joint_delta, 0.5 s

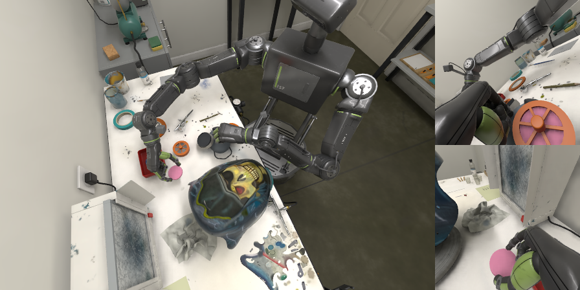R joints 83 38 -69 53 104 -65 13, 656 -219 72, -17 57 -80, 98 15 -10, 34, tips 15 13 124, 15 78 125, 6 44 66, -10 40 59, -21 40 53. L joints 52 11 -53 107 56 -55 1, 428 -160 70, 16 -50 -85, -25 81 -53, 0, tips 21 -44 81, 17 -51 125, 6 -43 74, -10 -41 66, -22 -39 59. Torso joints 233. Base. Camera 757 101 786, -36 -30 -88, -56 83 -5

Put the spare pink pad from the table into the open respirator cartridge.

R432684528782590479637486t500507500i500493500m500501499r499502499l500501499 L495500493492496500495500t500500500i498498500m500500500r500500500l500500500 B500500500
